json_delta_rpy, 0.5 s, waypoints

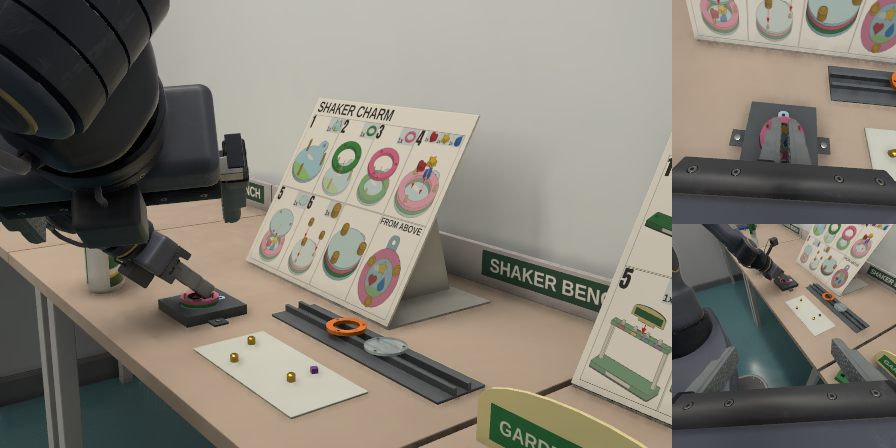R 279 -92 266, 25 82 -51, 96 -25 8, 110. L 451 432 38, 73 18 -66, 23 -97 -1, 6. Camera 200 -570 370, 40 89 -23, 91 -41 1

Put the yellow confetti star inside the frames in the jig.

{"right": {"position": {"x": 0.0, "y": -0.1, "z": 0.0}, "rotation": {"roll": 0.1, "pitch": 0.0, "yaw": 0.0}}, "left": {"position": {"x": -0.5, "y": 0.9, "z": -2.4}, "grip": 0.09}}
